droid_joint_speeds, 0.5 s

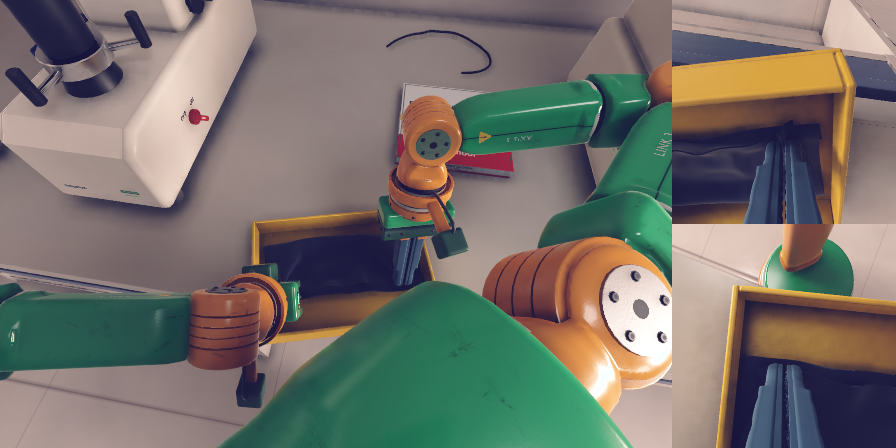R joints 110 84 -124 137 -83 81 -101, 194 -222 841, -24 15 -96, 48 88 1, 2. L joints 86 3 -106 123 51 -76 96, 281 -72 830, 33 -28 -90, 53 84 -7, 2. Torso joints 745. Camera 107 -41 1297, 41 -29 -87, -58 -81 0

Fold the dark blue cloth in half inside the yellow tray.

[-0.08, 0.04, -0.04, 0.08, -0.11, -0.06, 0.05, 0.93, 0.00, 0.00, 0.00, 0.00, 0.00, 0.00, 0.00, 1.00, 0.000]
